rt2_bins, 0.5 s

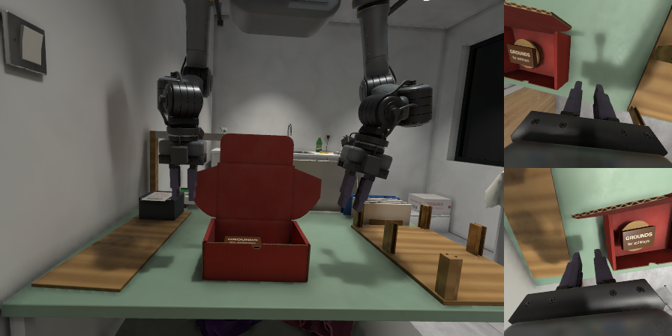R 238 -241 960, -9 0 -100, 4 100 0, 25. L 276 133 958, -4 -21 -98, 7 98 -21, 24. Base. Camera 833 -132 1100, -99 7 -12, 7 100 4

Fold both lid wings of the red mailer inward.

0 106 97 140 152 77 122 255 116 130 131 120 119 132 254 128 128 128
